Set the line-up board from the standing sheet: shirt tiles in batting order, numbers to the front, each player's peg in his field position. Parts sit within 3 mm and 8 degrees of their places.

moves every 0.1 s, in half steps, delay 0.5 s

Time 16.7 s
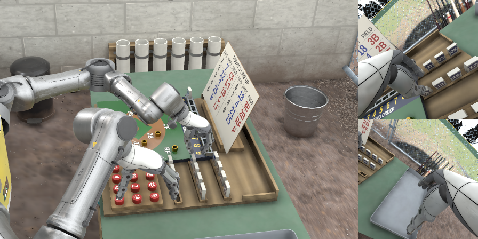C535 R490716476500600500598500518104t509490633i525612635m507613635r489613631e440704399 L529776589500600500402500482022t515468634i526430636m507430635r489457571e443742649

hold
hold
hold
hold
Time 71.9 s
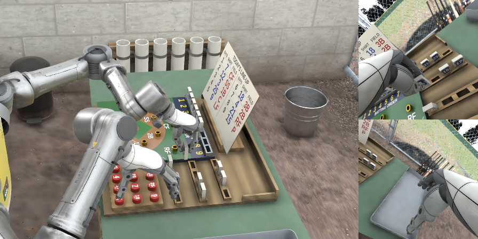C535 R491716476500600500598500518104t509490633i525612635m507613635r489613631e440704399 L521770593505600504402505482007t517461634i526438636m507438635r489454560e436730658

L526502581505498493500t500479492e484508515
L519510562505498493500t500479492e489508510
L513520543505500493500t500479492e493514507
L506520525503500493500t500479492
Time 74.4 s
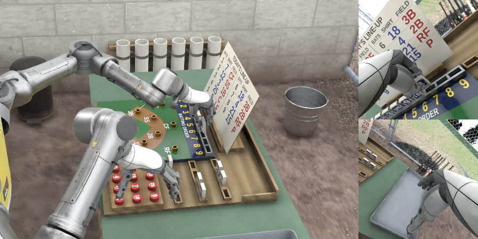C535 R490716476500600500598500518104t509490633i525612635m507613635r489613631e440704399 L535778633518598511403520483006t517461634i526439636m507438635r489454560e423736669

L507506507485500520500t499479492
L507514509485500519500t499479492
L507516507490500514500t499480492
L503512504495500507500t499479492
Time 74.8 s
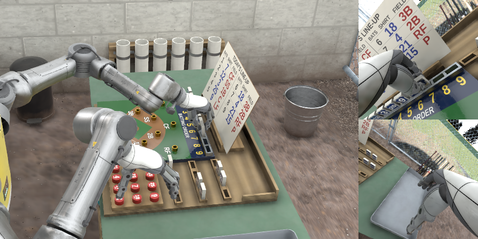C535 R490716476500600500598500518104t509490633i525612635m507613635r489613631e440704399 L535781633519598510404521484006t517461634i526439636m507438635r489454560e423738669

Lt499479492
Lt499479492i498510496
L498500500500500500500t499479492
Lt499479492
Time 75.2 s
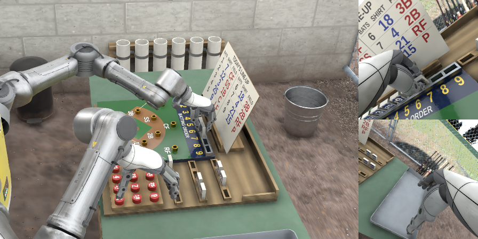C535 R491716476500600500598500518104t509490633i525612635m507613635r489613631e440704399 L536784634507600501402507483007t517461634i526439636m507438635r489454560e426736666

Lt499484495i499508497m499507497
Lt499495498i500503499m500502499
L498502500t500501500i499500500m500499500
Li499499500
L498500500m500499500
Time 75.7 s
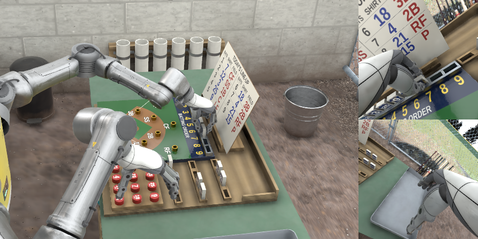C535 R490716476500600500598500518104t509490633i525612635m507613635r489613631e440704399 L536784634505600499402505483007t517462634i526439636m507439635r489454560e426736666

Lt500501500i500499500m500499500
Lt500502500i500497500m500497500
Lt499506500i500492500m500493500r500501503
Li500494500r500502506
Lt500502500r500503507
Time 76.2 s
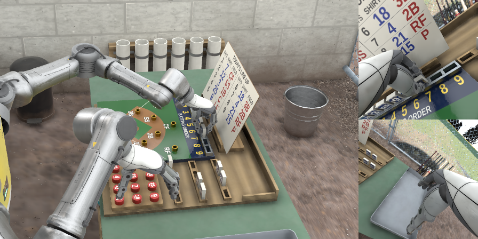C535 R490716476500600500598500518104t509490633i525612635m507613635r489613631e440704399 L536785634505600499402505483010t516464634i525437636m507437636r489454560e426736666

L496490501r500501506
L496478501r500500505
L498458498r500500503
L501440492500500502500
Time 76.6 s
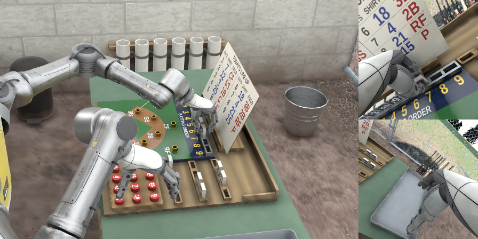C535 R490716476500600500598500518104t509490633i525612635m507613635r489613631e440704399 L536785634505600499402505483022t515469634i525431636m507431636r489455563e426736666

L509446464e527470478
L517470425500500502500e545484463
L523492399500500502500e557500449
L526502391500500502500e562506440
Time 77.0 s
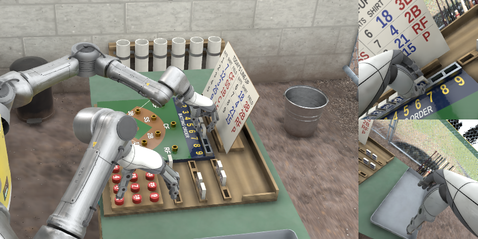C535 R490716476500600500598500518104t509490633i525612635m507613635r489613631e440704399 L536781634505600499402505483022t515468634i525430636m507430636r489456571e426734666

L527506395500500502500
L525504399500500502500
L520506408500500502500
L516506421
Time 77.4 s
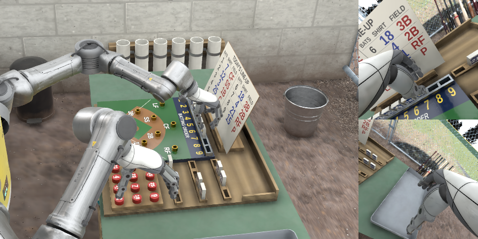C535 R490716476500600500598500518104t509490633i525612635m507613635r489613631e440704398 L540773620504600499402503483022t515468634i525430636m507430636r489457571e434730660

L513506437500500502500
L509508452
L505508469e520502471
L504508483
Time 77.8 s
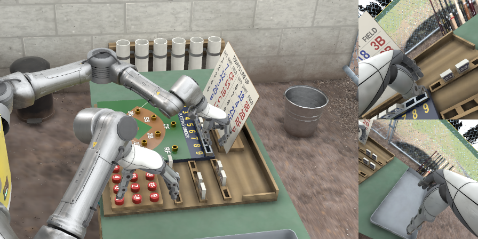C535 R490716476500600500598500518104t509490633i525612635m507613635r489613631e440704399 L545775599501600500402501483022t515468634i525430636m507430636r489457571e445732646

L501506494
L498502498500500500500
hold
hold
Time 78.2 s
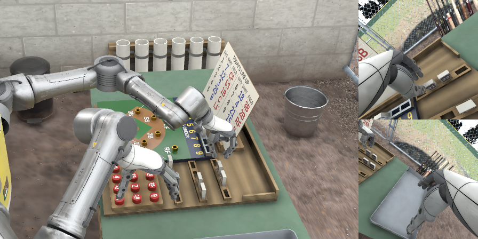C535 R490716476500600500598500518104t509490633i525612635m507613635r489613631e440704399 L548777587500600500402500482022t515468634i525430636m507430636r489457571e451733638

L496502503
L496526503
L496550503t500498500i500503500m500503500
L496550503t501495500i500506500m500506500
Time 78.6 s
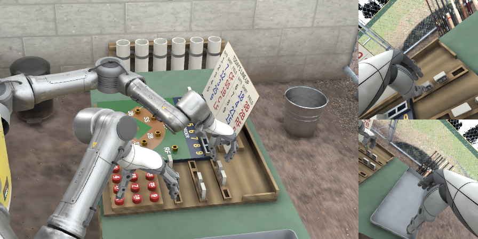C535 R490716476500600500598500518104t509490633i525612635m507613635r489613631e440704399 L549778586500600500402500482022t515468634i525430636m507430636r489457571e451733637

L498532502t501495500i500507500
L498514502t501495500i500507500m500506500
L496504501t501495500i500507500m500506500
Lt500501500i500502499m500506500
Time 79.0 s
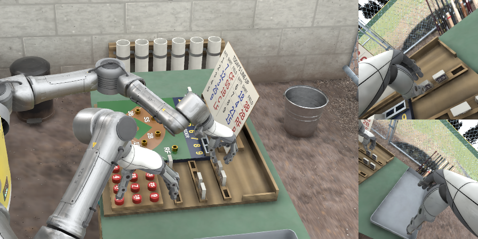C535 R490716476500600500598500518104t509490633i525612635m507613635r489613631e440704399 L548783586500600500402500482021t515468634i525431636m507431636r489457571e451736637

Lt501495498i500504498m499502498
L498500502t502486495i499507497m499505497r500500498
Lt503477492i498510496m499507495r500500497
Lt503477492i497512496m499509496r500500497
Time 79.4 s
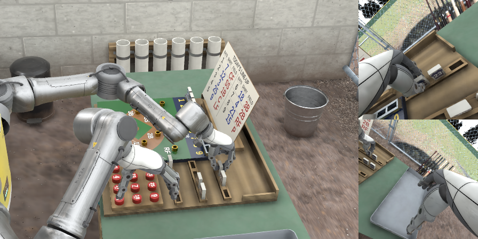C535 R490716476500600500598500518104t509490633i525612635m507613635r489613631e440704399 L548788587500600500402500482009t516464635i526438637m507438636r489457571e451739637

Lt502478492m499510495r500500497
L498490502t502479492r500500497
L498476502t502479492r500500497
L496454503t502479492r500499497
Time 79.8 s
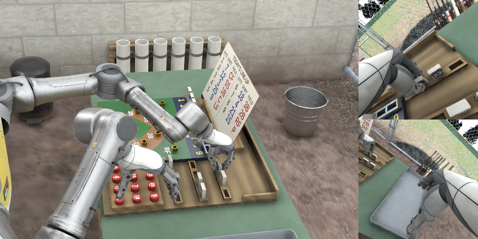C535 R491716476500600500598500518104t509490633i525612635m507613635r489613631e440704399 L548788587500600500402500482007t516463634i526440636m507439635r489457569e451739637

L496434503t502479492r500499497e504460497
L491426518500500498500t502479492r500499497
L482432543503500495500t502479492r500499498
L476452570505500493500t502479493r500499498
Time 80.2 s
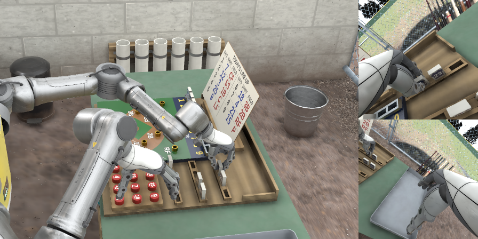C535 R491716476500600500598500518104t509490633i525612635m507613635r489613631e440704399 L548786587500600500402500482007t516462634i526439636m506439635r489457565e451738637

L471478587505500493500t502479493r500498499
L468496594505500493500t501479492m500509496e451502566
L469502592507500491500t501479492e449500562
L472502583507500491500t501479492
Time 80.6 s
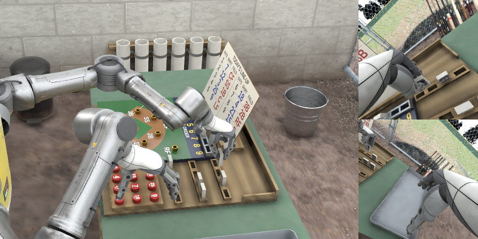C535 R490716476500600500598500518104t509490633i525612635m507613635r489613631e440704399 L547773591502600501402502482007t516462634i526439636m506439635r489455561e449730641

L474506571505500493500t501479492i497513495
L480510556505500493500t501479492
L485522537505500493500t501479492
L491522522505500495500t501479492i498513495
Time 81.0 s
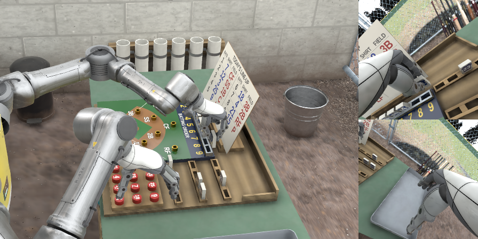C535 R490716476500600500598500518104t509490633i525612635m507613635r489613631e439704398 L541770610508599506402509483007t516462634i526439636m507439635r489453560e439729655

L495518507503500495500t501479492
L496510503t501479492
L496504501t501479492
Lt501479492
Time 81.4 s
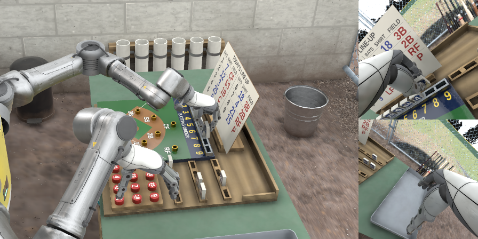C535 R490716476500600500598500518104t509490633i525612635m507613635r489613631e440704398 L537773622514599510403515483007t517462634i525439636m507439635r489453560e431732663

Lt501479492
Lt501479492
L498506500500500498500t501479492
L498520500499500496500t501479492
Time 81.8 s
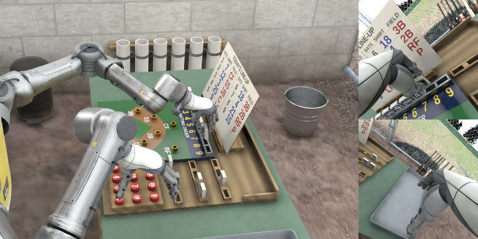C535 R490716476500600500598500518104t509490633i525612635m507613635r489613631e440704399 L537776623516598511403517483007t516462634i526439636m507439635r489453560e429734663

L498526500497500496500t501479492
L496518499t501479492
L495506497t501479492
L495500495498500502500t501479492
L500504498493500509500t501479492
L507506505488500516500t501479492
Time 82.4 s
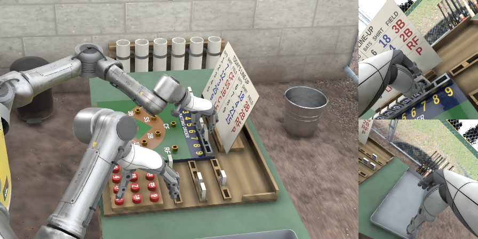C535 R490716476500600500598500518104t509490633i525612635m507613635r489613631e440704399 L537779623517598511403519483007t516462634i526439636m507439635r489453560e429736664

L509510509485500520500t501479492e516482485
L507516507486500516500t501479492
L503514506491500509500t501479492
L501508504497500505500t501479492
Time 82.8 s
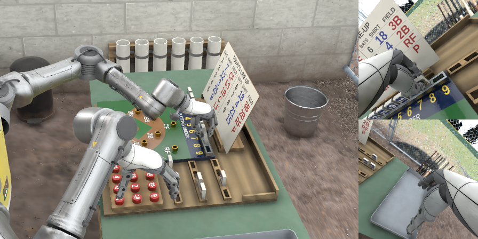C535 R490716476500600500598500518104t509490633i525612635m507613635r489613631e440704399 L537781622516598509403517483007t516462634i526439636m507439635r489453560e429737663

L498500502t501479492
Lt501479492
Lt501479492
Lt500479492
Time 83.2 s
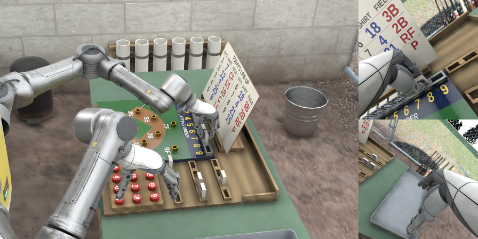C535 R491716476500600500598500518104t509490633i525612635m507613635r489613631e440705399 L538784623504600499402503482006t516462634i526439636m507439635r489453560e432735661

Lt500484495i498510496m499507497
L498502500t500495499i499503499m500502499
Lt500501500i500499500m500499500
hold
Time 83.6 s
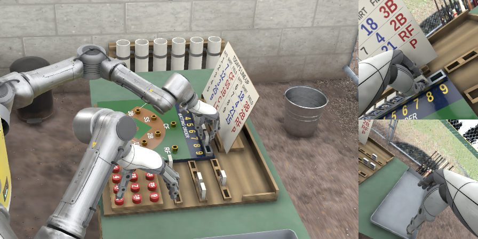C535 R490716476500600500598500518104t509490633i525612635m507613635r489613631e440705399 L538784623502600499402502482006t516462634i526440636m507439635r489453560e432735661

Li500499500m500499500
Lt500500499i500499500m500499500
Lt500502500i500497500m500497500
Lt499506500i500492500m500493500r500501503
Lt499506500r500501506
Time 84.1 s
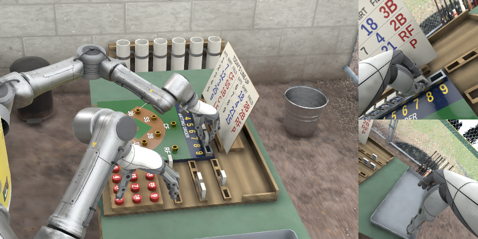C535 R490716476500600500598500518104t509490633i525612635m507613635r489613631e440705399 L538784623502600499402502482010t516464635i526438636m507438636r489453560e432735661

L498496502t500503500i500496499r500501506
L498488502t500499500r500501505
L496478501r500502504
L496462499r500502504
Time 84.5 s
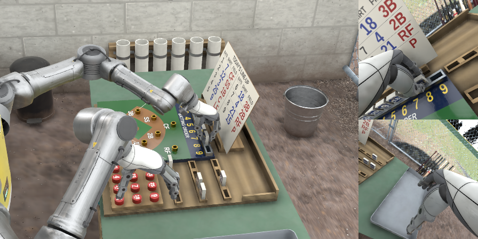C535 R490716476500600500598500518104t509490633i525612635m507613635r489613631e440705399 L538785623502600499402502482014t516466634i526436636m507435636r489453561e432735661

L497444494
L495446468
L490466433500500502500
L486486409
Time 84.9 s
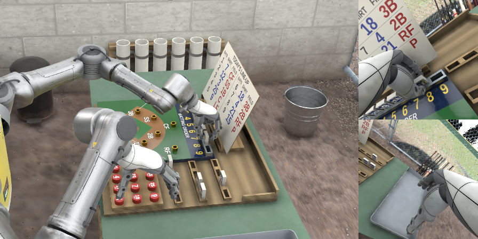C535 R490716476500600500598500518104t509490633i525612635m507613635r489613631e440705399 L538783623502600499402502482023t515469634i526430635m507430636r489455568e432734661

L485498401e535498464
L483504399e536500460
L483506401500500502500e538504458
L483508403500500502500e539510454
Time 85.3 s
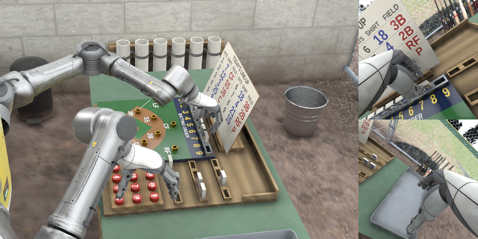C535 R490716476500600500598500518104t509490633i525612635m507613635r489613631e440705399 L538774619502600499402502482022t515468634i526430635m507430636r489457571e434730659

L486504407e539508452
L485504417e534508454
L487504429500500502500e530502457
L490506445
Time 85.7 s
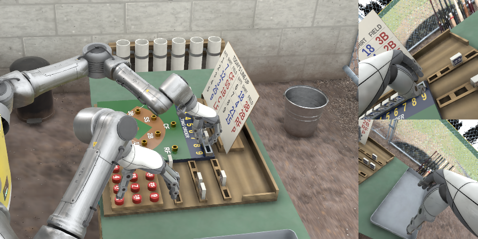C535 R490716476500600500598500518104t509490633i525612635m507613635r489613631e440704399 L535774598502600499402502482022t515468634i526430635m507430636r489457571e441730652

L492506459
L494508473
L496508484
L495506497
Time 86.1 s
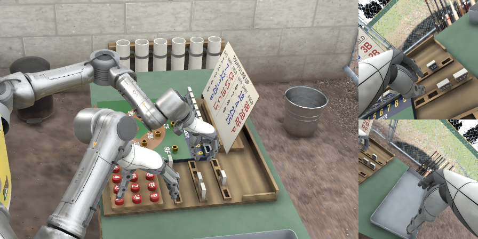C535 R490716476500600500598500518104t509490633i525612635m507613635r489613631e440704399 L532775579501600499402501482022t515468634i526430635m507430636r489457571e448731642

hold
hold
hold
hold
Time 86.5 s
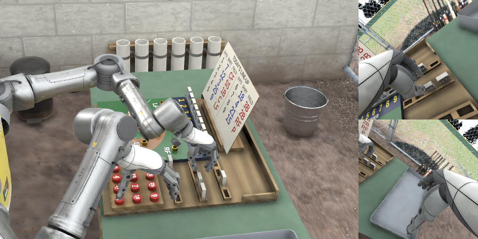C535 R490716476500600500598500518104t509490633i525612635m507613635r489613631e440704399 L531777571500600500402500482022t515468634i526430635m507430636r489457571e451732638

hold
L498498502
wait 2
L496526503
L496552503502502500500t500498500i500501500m500502500
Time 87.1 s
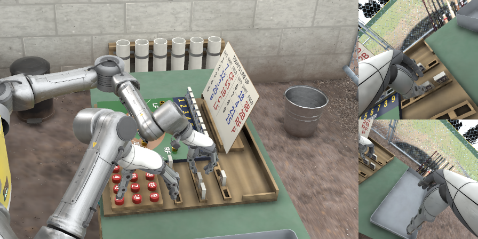C535 R490716476500600500598500518104t509490633i525612635m507613635r489613631e440704399 L531778570500600500402500482022t515468634i526430635m507430636r489457571e451732638

L496552503t501495500i500504500m500506500
L498532500500500500500
L498516500t501495500i500504500m500506500
Lt501496500i500504500m500506500
L496500503t500498500i500505500m500506499
Lt500501500i499505500m500500499
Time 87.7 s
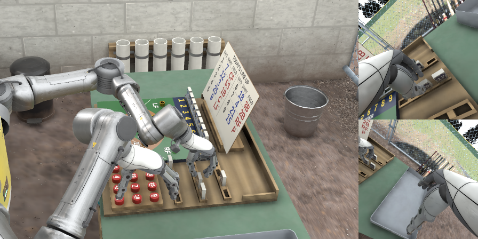C535 R490716476500600500598500518104t509490633i525612635m507613635r489613631e440704399 L531785571500600501402500482020t516467634i526431635m507431636r489457571e451737638

Li499505500
Lt501490497i499502499m499505498r500500499
L498496502t502481494i499505497m499510496r500500497
L498482502t503475491i498508496m499512495
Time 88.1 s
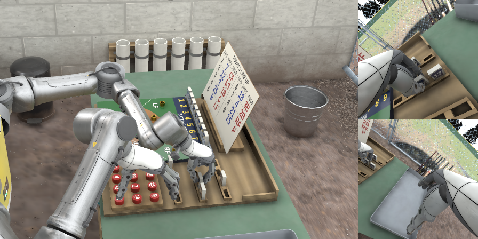C535 R490716476500600500598500518104t509490633i525612635m507613635r489613631e440704399 L531788570500600500402500482010t516463635i526436635m507438636r489457571e451738638

L498462502t502477492i498509496r500500497
L496438503t502478492r500500497e502460500
L500424510t502479492i498510496r500500497
L504428538501500496500t502479492r500500497
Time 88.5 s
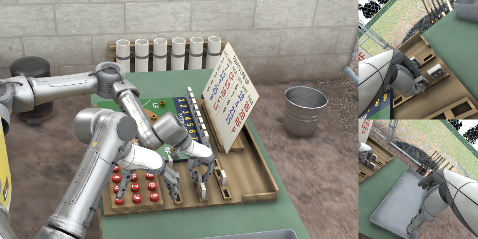C535 R490716476500600500598500518104t509490633i525612635m507613635r489613631e440704399 L531788571500600500402500482008t516463634i526439636m507439635r489457571e451739638

L511444571505500493500t502479492r500499497
L514470595505500493500t501479492m499512494r500499497
L518490605505500493500t501479492
L518502603507500491500t501479492r500499498e463502550
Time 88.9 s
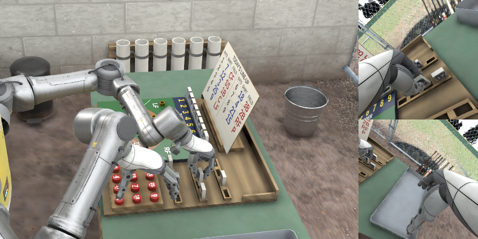C535 R491716476500600500598500518104t509490633i525612635m507613635r489613631e440705399 L531779571500600500402500482007t517462634i525438635m507439635r489457566e450731639

L515502597507500491500t501479492e466498542
Re502500502 L511502585507500491500t501479492r500499499
L511506571507500491500t501479492r500498499
L508514551505500491500t501479492
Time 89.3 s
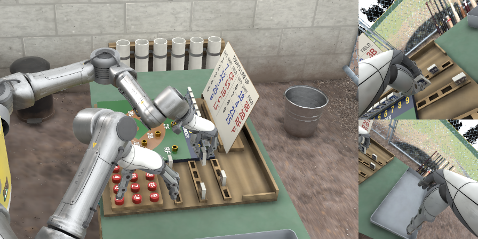C535 R490716476500600500598500518104t509490633i525612635m507613635r489613631e440705399 L534770586504600503402505482006t517462634i525438635m506439635r489456562e444728648

L503524534505500493500t500479492
L501522518t500479492
L499514506503500495500t500479492
Lt500479492
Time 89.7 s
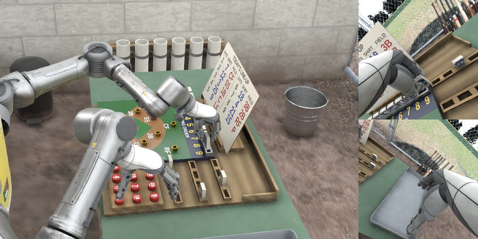C535 R490716476500600500598500518104t509490633i525612635m507613635r489613631e439704399 L538771606511599508402512483006t517462634i525438635m506439635r489454561e437728656

Lt500479492
Lt500479492
Lt499479492
Lt499479492
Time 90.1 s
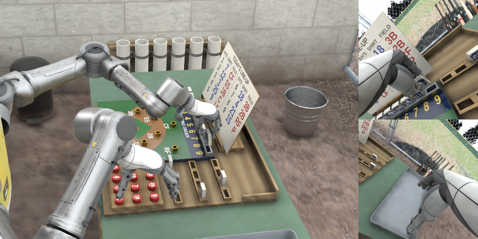C535 R491716476500600500598500518104t509490633i525612635m507613635r489613631e439704399 L539775613514598511403516483006t517462634i525438635m506439635r489453560e435731658

Lt499479492
L496500501502504500500t499479492m500512494
L496506499508512499500t499479492
L496512499508514499500t499479492i499509497
L498520498t499479492
L498520498t498480492
L496514499t498480492
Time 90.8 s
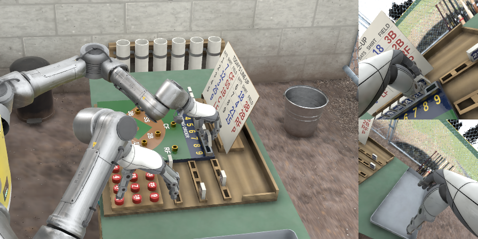C535 R490716476500600500598500518104t509490633i525612635m507613635r489613631e439704399 L539776612516598512403517484006t517462634i525438635m506439635r489453560e435732658

L495506497t498479493
L495502497498500502500t498479493
L498502498493500509500t498479493
L505506505486500516500t498479492
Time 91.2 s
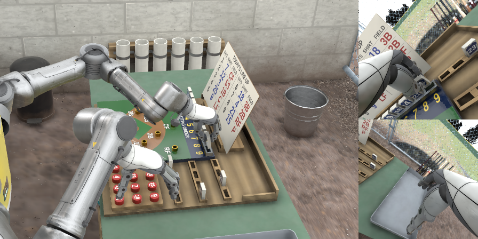C535 R490716476500600500598500518104t509490633i525612635m507613635r489613631e439704399 L539779612517597515402518491006t517462634i526438635m507439635r489453560e435734659

L509512509485500520500t498479492
L507516507487502518500t498479492
L505514505492502511500t498479492
Lt498479492
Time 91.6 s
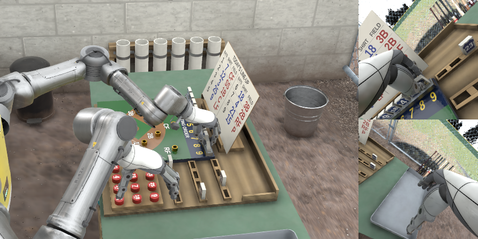C535 R490716476500600500598500518104t509490633i525612635m507613635r489613631e439704399 L538781611515598514402517491007t516462634i526438635m507440635r489453560e435734658

Lt498479492
Lt498479492
Lt498479492
Lt497479492
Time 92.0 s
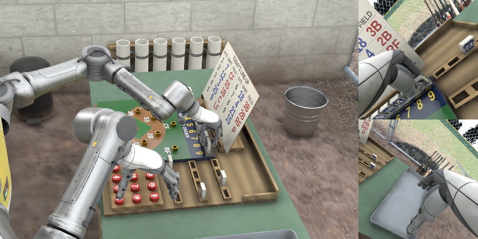C535 R491716476500600500598500518104t509490633i525612635m507613635r489613631e439704399 L540784612502600504400503491007t516462634i526438635m507440635r489453560e437733656

Lt498484495i499507498m499509496
Lt499495499i500502500m500503499
L498502502t500501500i500499500m501500500
Lm500499500
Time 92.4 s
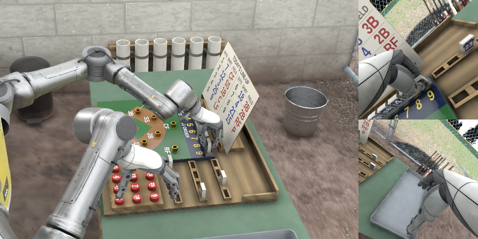C535 R490716476500600500598500518104t509490633i525612635m507613635r489613631e439704399 L540784612501600503400502491007t516462634i526438635m507440635r489453560e437733656

L496500501i500499500
Lt500500499i500499500m500499500
Lt500502500i500497500m500497500
Lt499506499i500493499m500491499r500501503
Lt499505500i500494500m500493500r500503506
Lt500499500i500499500m500499500r500503507
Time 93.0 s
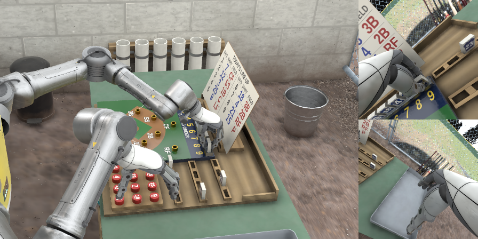C535 R490716476500600500598500518104t509490633i525612635m507613635r489613631e439704399 L540785613501600503400502491010t516464635i526437635m507438636r489453560e437734656

L498490500t500501500i500499500m500499500r500502507
L498480500t499504500i500495500m500495500
L496460499500498500500t499507500i500493500m500492500r500500503
L493442497
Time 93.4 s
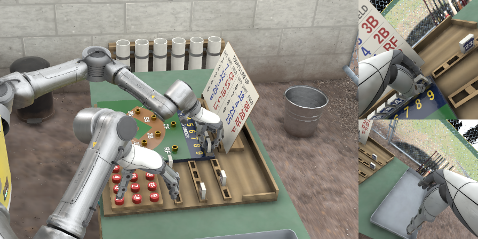C535 R490716476500600500598500518104t509490633i525612635m507613635r489613631e439704399 L540785612501600503400502491019t516468634i526432635m507432635r489454562e437734656

L478444475498496500500e503468495
L457464444e503478495
L442484422498498500500e503490495
L437496417498498500500
